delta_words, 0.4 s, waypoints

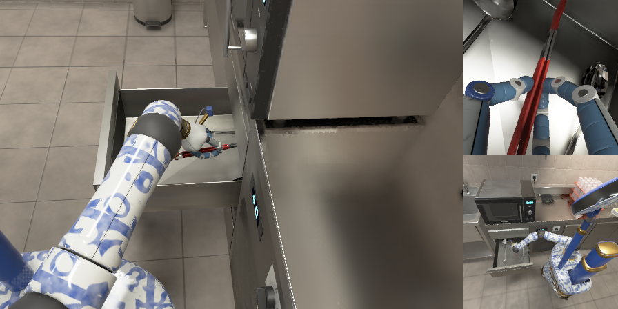R 21 897 752, 65 73 19, 18 9 -98, 5, tips 0 -17 143, 7 4 146, -5 4 145. Camera 965, 6 77 63, 100 -8 0

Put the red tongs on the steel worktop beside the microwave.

R left 124 up 66 near 14 tipaway 0 close 1t500520489i491483489m508482490
